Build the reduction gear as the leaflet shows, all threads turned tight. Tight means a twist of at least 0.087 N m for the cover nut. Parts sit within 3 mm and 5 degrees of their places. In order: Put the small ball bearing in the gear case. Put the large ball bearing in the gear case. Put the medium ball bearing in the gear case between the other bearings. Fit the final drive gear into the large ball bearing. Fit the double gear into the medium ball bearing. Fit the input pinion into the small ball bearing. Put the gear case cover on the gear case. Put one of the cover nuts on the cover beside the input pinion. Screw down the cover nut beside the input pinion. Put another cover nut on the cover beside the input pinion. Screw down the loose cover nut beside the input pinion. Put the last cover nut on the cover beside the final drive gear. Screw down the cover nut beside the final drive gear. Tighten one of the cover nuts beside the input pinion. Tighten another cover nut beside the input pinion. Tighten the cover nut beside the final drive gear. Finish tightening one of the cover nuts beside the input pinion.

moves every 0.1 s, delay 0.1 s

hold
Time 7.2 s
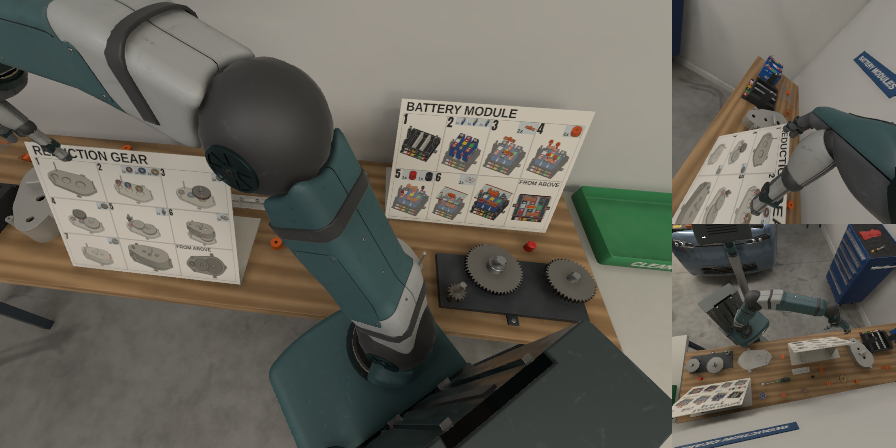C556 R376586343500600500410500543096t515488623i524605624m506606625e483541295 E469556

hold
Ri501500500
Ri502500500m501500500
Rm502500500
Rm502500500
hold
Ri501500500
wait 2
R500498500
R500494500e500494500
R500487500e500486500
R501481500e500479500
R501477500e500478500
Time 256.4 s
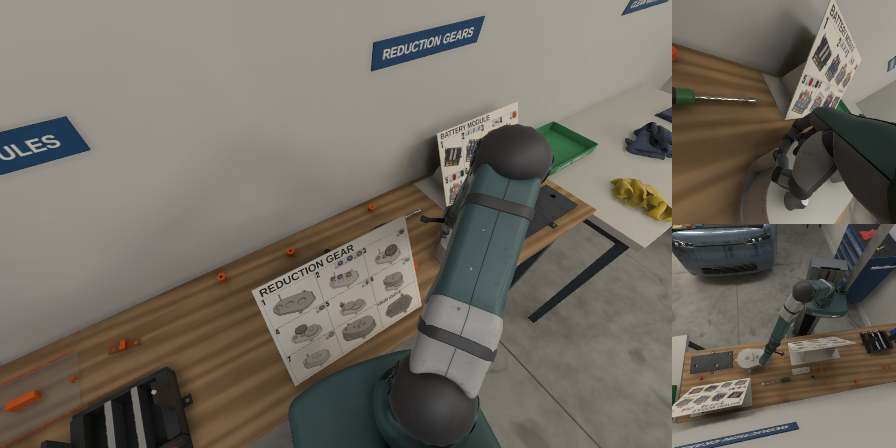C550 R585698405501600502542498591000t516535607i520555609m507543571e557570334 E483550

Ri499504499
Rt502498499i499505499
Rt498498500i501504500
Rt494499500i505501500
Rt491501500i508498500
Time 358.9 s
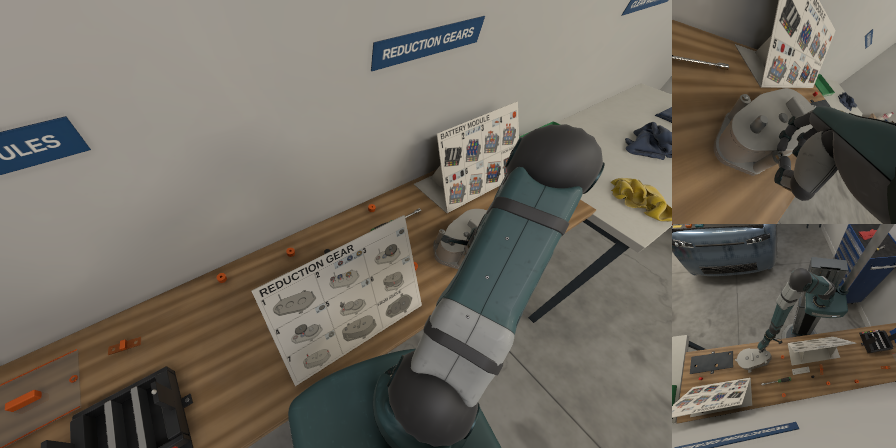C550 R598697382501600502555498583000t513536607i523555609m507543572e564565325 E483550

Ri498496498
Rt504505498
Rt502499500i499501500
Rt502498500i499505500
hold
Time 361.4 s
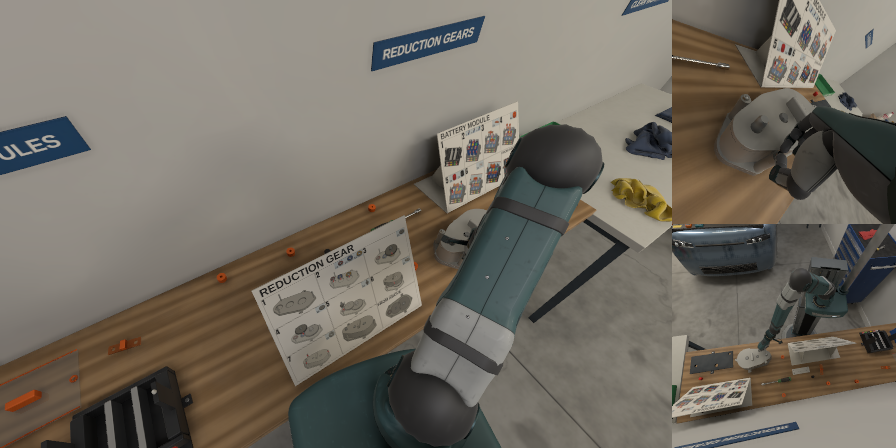C550 R598697382501600502555498583000t519535606i519556608m507544572e564565325 E483550

Rt495499500i505501500
Rt490500500i508498500
Rt490502500i508497500
Ri504496500
Rt499505500i500494499
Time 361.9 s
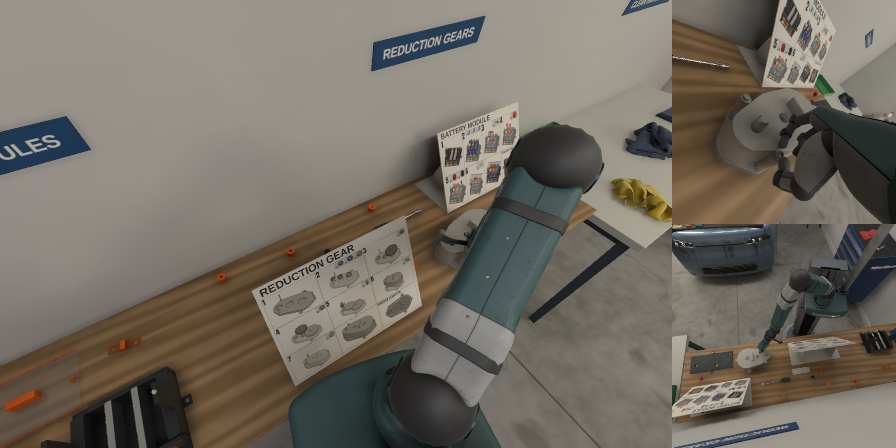C550 R598697382501600502555498583002t511534606i526558608m507544572e565565325 E483550

Rt504506499i497493498
Rt505507499i496493498
Rt505503499i497496499
hold
Rt506503498i497497497
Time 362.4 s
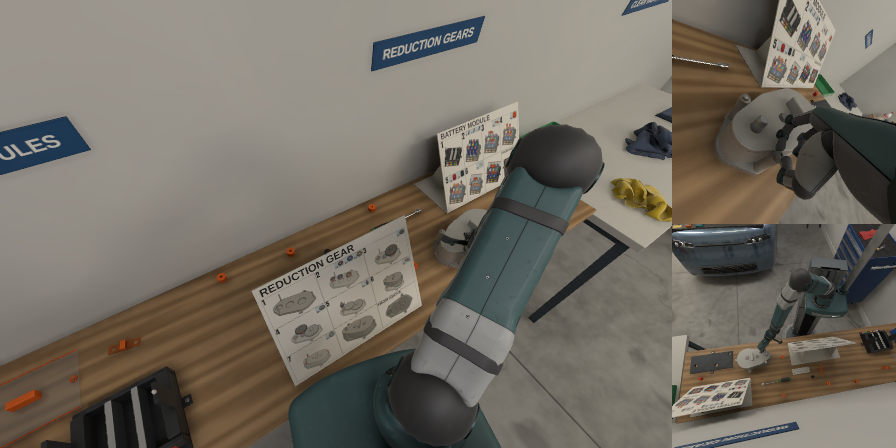C550 R598697382501600502555498583000t510538607i525553609m507544572e565565325 E483550

Rt506503498i496497497
Rt507503498i496497497
Rt507504497i496496497
Rt506504497
Rt505505498
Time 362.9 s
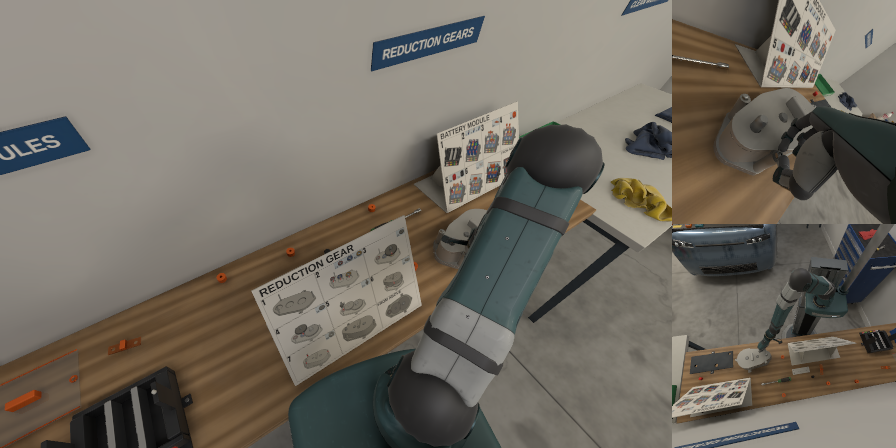C550 R598697382501600502555498583000t515535607i521555609m507544572e564565325 E483550

Rt504505498i500496498
Rt502499500i499502500
R500501500t502498499i499505499
hold
Rt496498500i503503500
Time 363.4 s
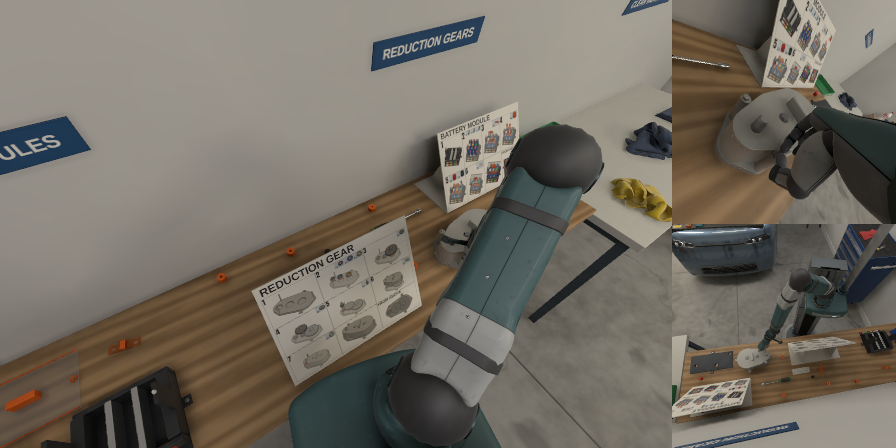C550 R598697382501600502555498583000t519535606i518557608m507544572e565565325 E483550

Rt492500500i507500500
Rt489501500i509497500
Rt492502500i506496500
Rt497504500i502495500
Rt503506500i498493499
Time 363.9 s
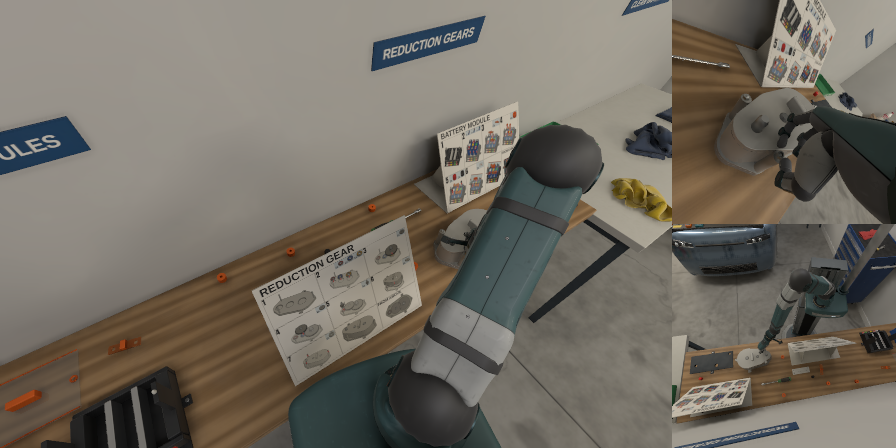C550 R598698382501600502555498583002t509534606i527557608m507544572e565565325 E483550

Rt505507499i496493498
Rt505504499
hold
Rt505503498i496496497
Rt506503498i496497497
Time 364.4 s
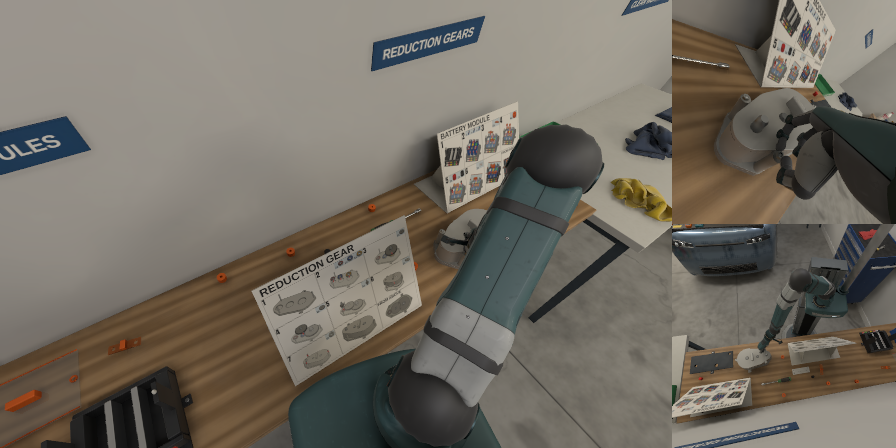C550 R598697382501600502555498583000t510537607i526553608m507544572e565565325 E483550

Rt507503498
Ri497496497
Rt506504497i497496497
Rt505505497
Rt505505498i499496498
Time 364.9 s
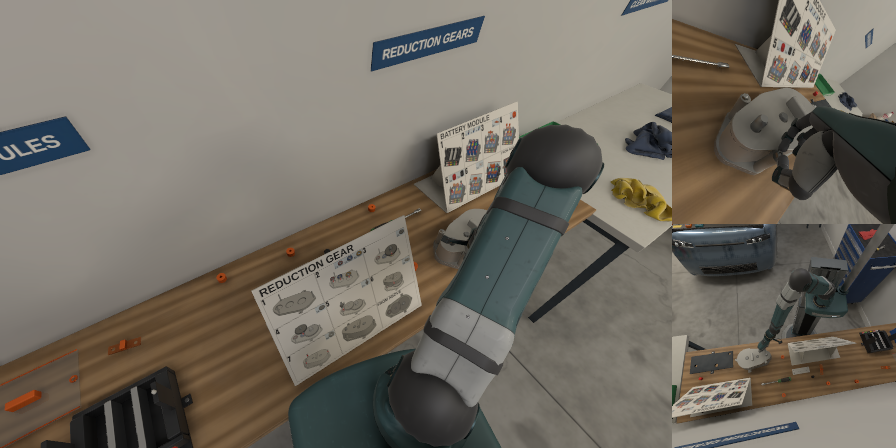C550 R598697382501600502555498583000t516535606i520555608m507544572e564565325 E483550

Rt503499500i500501500
Rt503498500i500504500
Ri499505499
Rt498498500i501504500
Rt493499500i505501500
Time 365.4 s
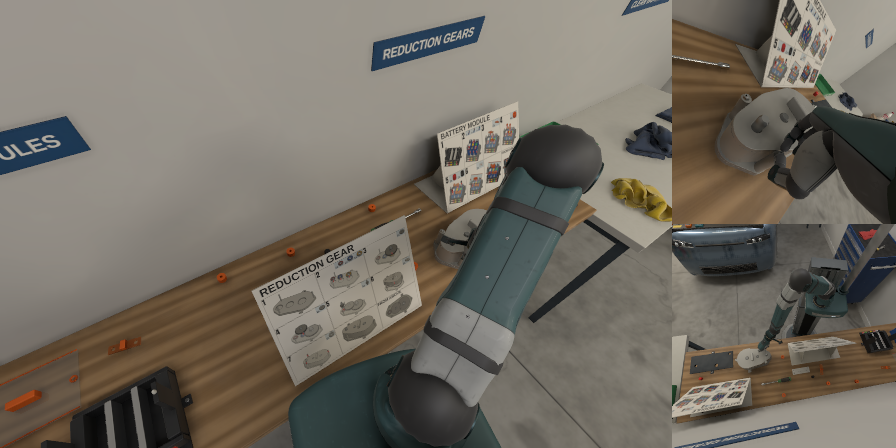C550 R598698382501600502555498583002t520534606i519558608m507544572e565565325 E483550

Rt490501500i509498500
Rt490502500i508496500
Rt495503500i504495500
Rt500505499i499494499
Rt504507499i496493498
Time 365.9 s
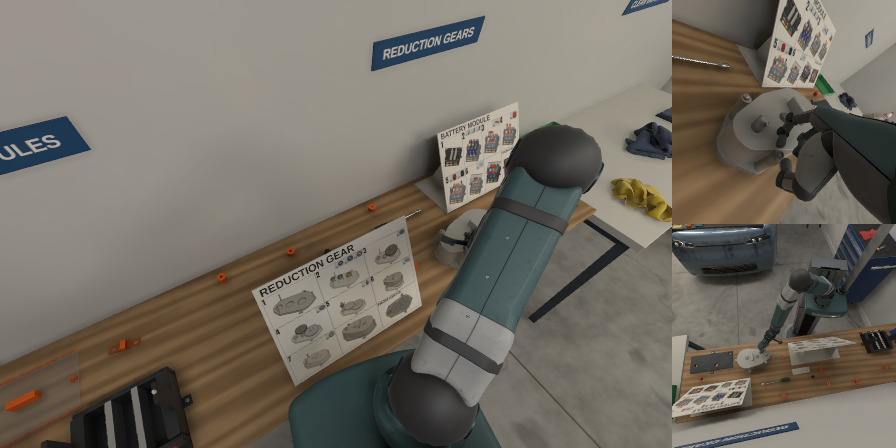C550 R598698382501600502555498583000t509535606i528557608m507544572e565565325 E483550

Rt505505499i496494498
hold
Rt505503499i497496498
Rt505503498i496497497
Rt506503497
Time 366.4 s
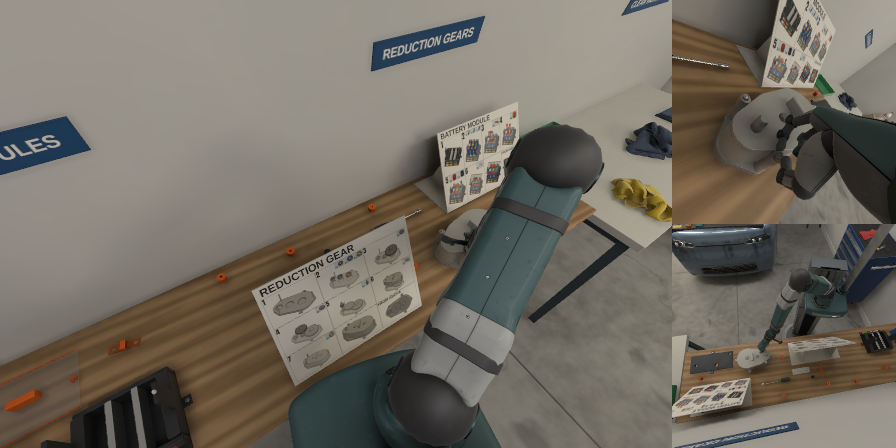C550 R598697382501600502555498583000t511537607i525553609m507544572e564565325 E483550

Rt507503497i496497497
Rt507504497i497496497
hold
Rt505505498i499496498
Rt503500500i499500500
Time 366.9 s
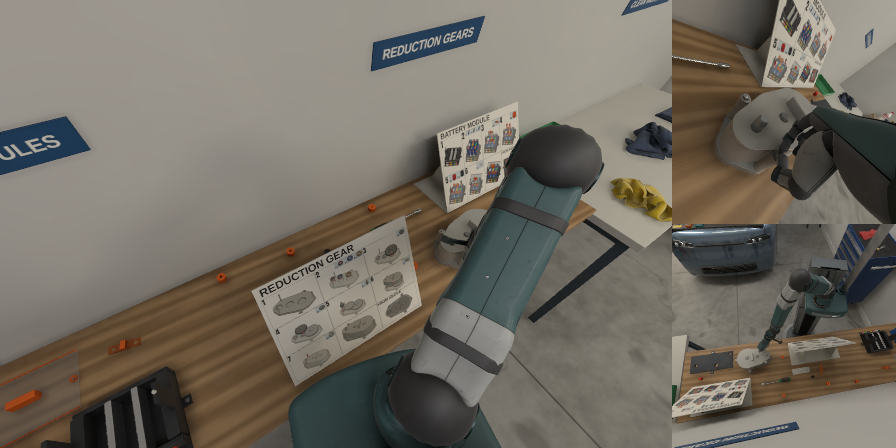C550 R598697382501600502555498583000t517535606i520555608m507544572e565565325 E483550

Rt503499500i499503500
Rt502498500i499505500
Rt500498500
Rt495498500i504502500
Rt491500500i508499500
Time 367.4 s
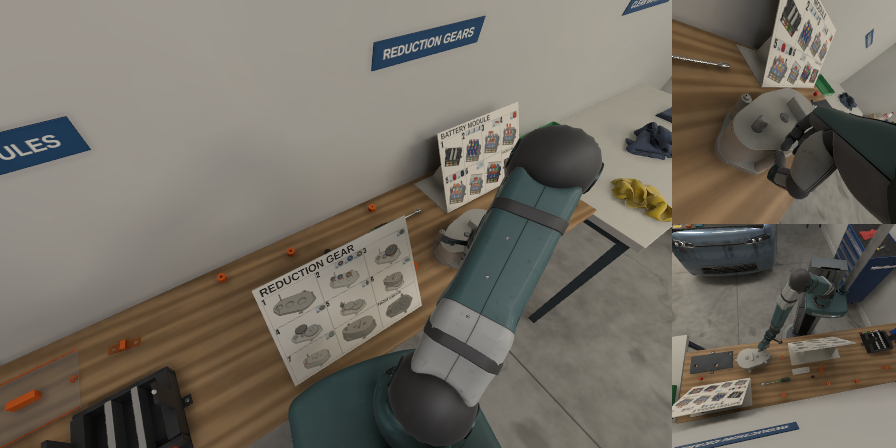C550 R598698382501600502555498583003t520534606i518559608m507544572e565565325 E483550

Rt489502500i509497500
Ri505496500
Rt498504500i500494499
Rt503506499i497493498
Rt505507498i496493497
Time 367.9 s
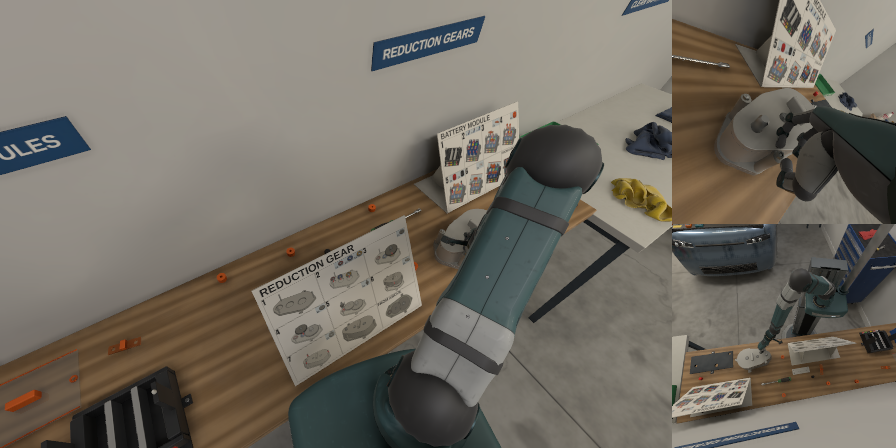C550 R598698382501600502555498583000t509535606i527556608m507544572e565565325 E483550

Rt505504499
Ri497496498
Rt505503498i496496498
Rt506503498i496497498
Rt506503497i496496497
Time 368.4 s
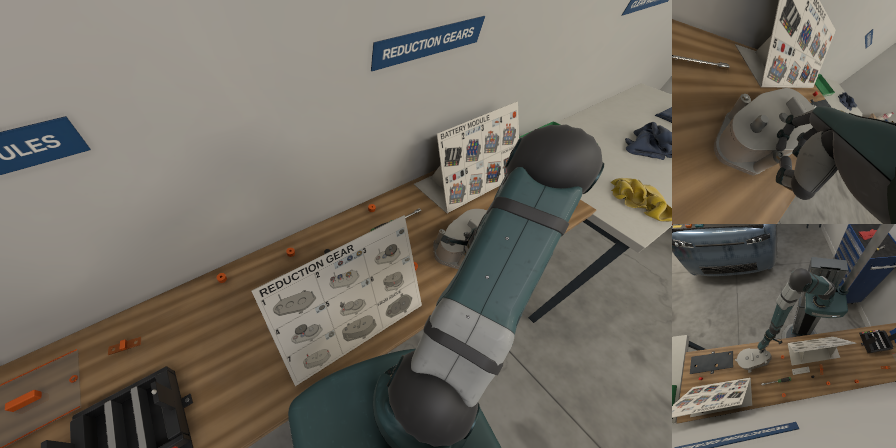C550 R598697382501600502555498583000t511537607i525554609m507544572e565565325 E483550

Rt507504497i497496497
Ri497496497
Rt505505498
Rt504505498
Rt503499500i500502500
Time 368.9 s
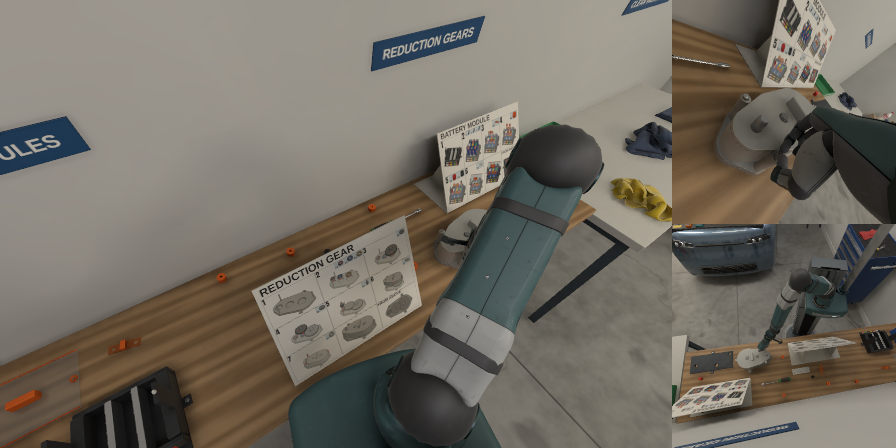C550 R598697382501600502555498583000t517535606i519555609m507544572e565565325 E483550

Rt503498499i500505499
R500501500t501498499
Rt497498500i502503500
Rt492500500i506500500
Rt489501500i509497500
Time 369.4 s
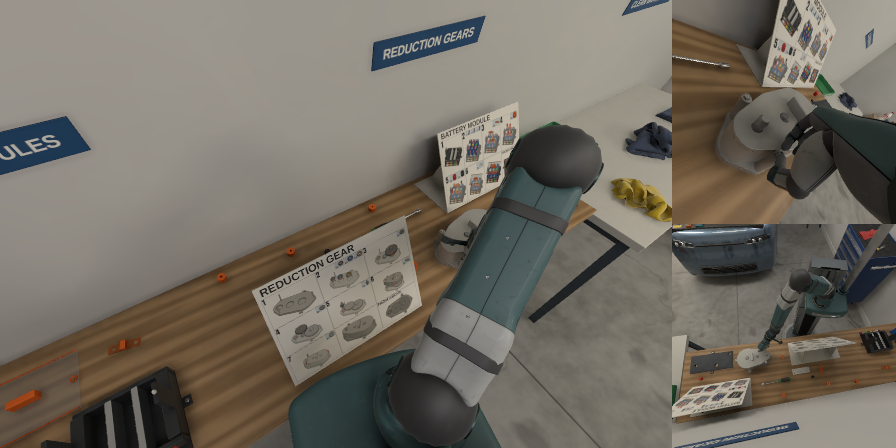C550 R598698382501600502555498583004t519533606i519560608m507544572e565565325 E483550

Rt491502500i507496500
Rt496503500i502495500
Rt502505500i498494499
Rt505507499i496493498
Rt505505499
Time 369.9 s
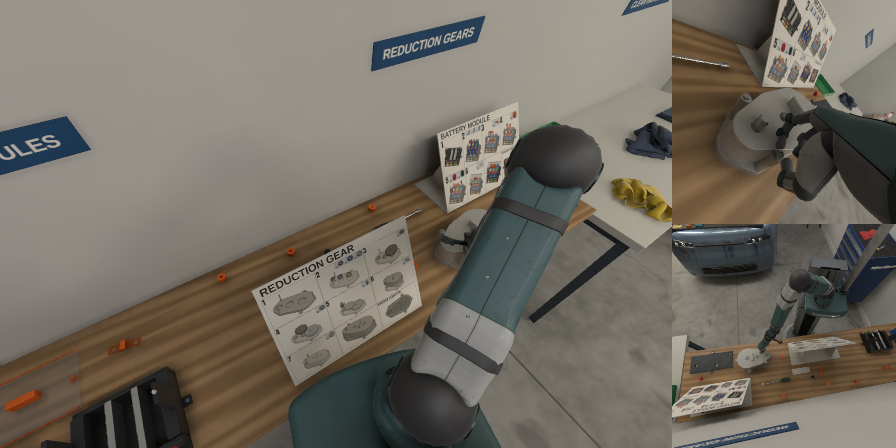C550 R598698382501600502555498583000t509536606i526554608m507544572e565565325 E483550

Ri497496498
Rt505503499
Rt505503498i496497497
Rt506503498
Rt507503497i496496497
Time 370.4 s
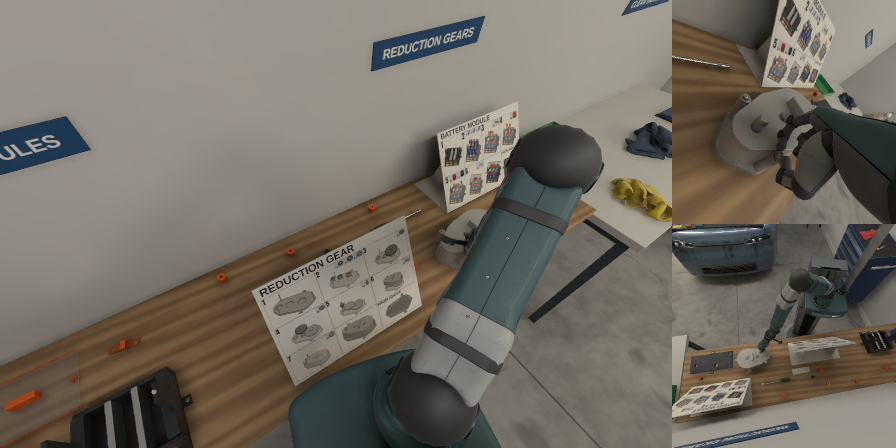C550 R598697382501600502555498583000t511537607i525554609m507544572e565565325 E483550

Ri496496497
Rt506504498
Ri499496498
Rt503500500i500501500
Rt503499500i500504500
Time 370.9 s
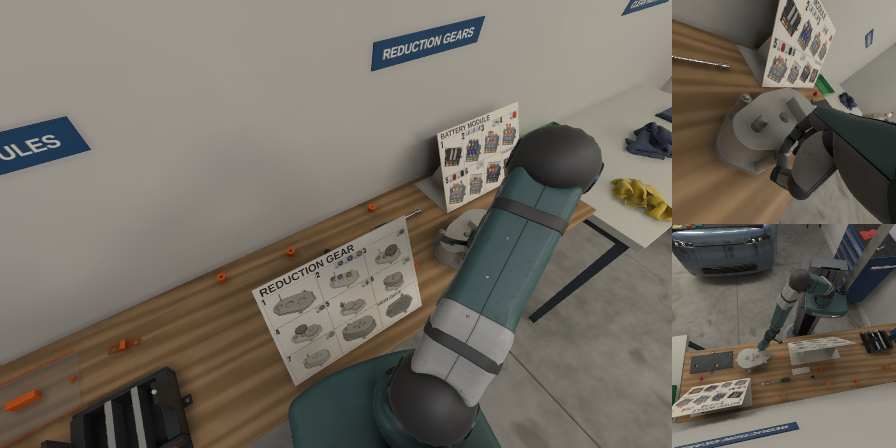C550 R598698382501600502555498583000t518535606i519555608m507544572e565565325 E483550

Rt502498500i499505500
Rt499498500i501504500
Rt494499500i505501500
Rt490500500i508498500
Rt490502500i508496500
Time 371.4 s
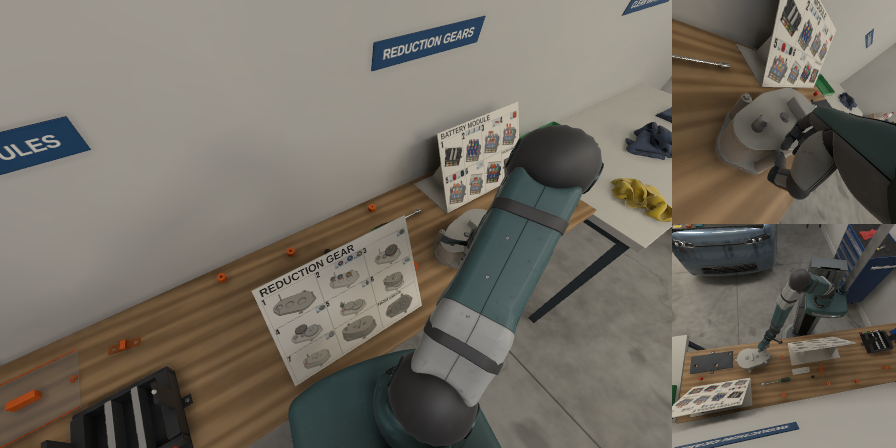C550 R598698382501600502555498583004t518533606i520560608m507544572e565565325 E483550

Rt494502500i504496500
Rt499504499i500494499
Rt503506499i496493498
Rt505507499i496493498
Rt505504499i497496498
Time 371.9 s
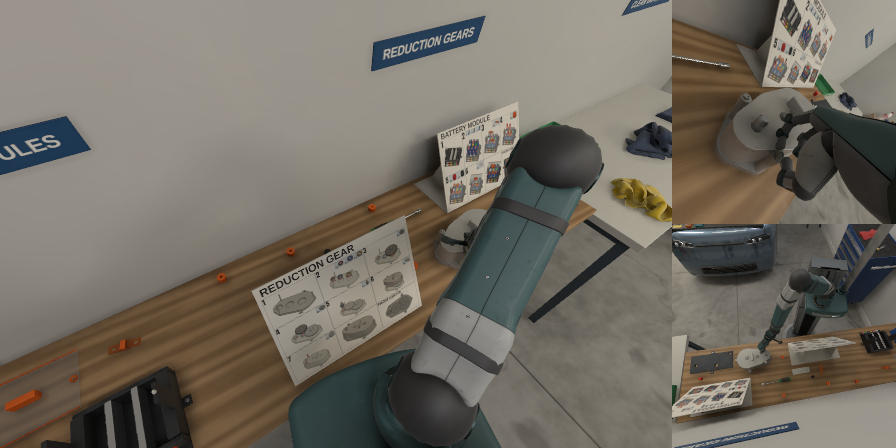C550 R598698382501600502555498583000t510537606i526553608m507544572e565565325 E483550

Ri497496498
Rt505503498i496497497
Rt506503498
Ri496496497
Rt506504498i497496497
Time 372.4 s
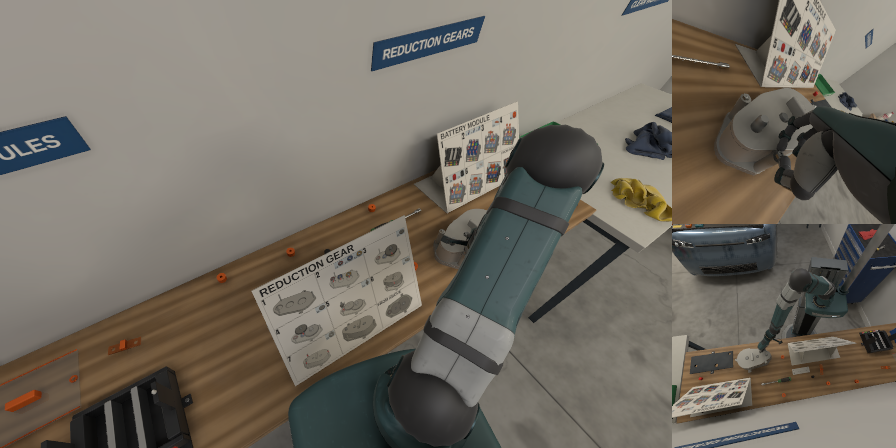C550 R598698382501600502555498583000t513536607i523555609m507544572e565565325 E483550

Rt505504497i497496497
Rt505505497
hold
Rt503499500i500502500
Rt503498499i500505500
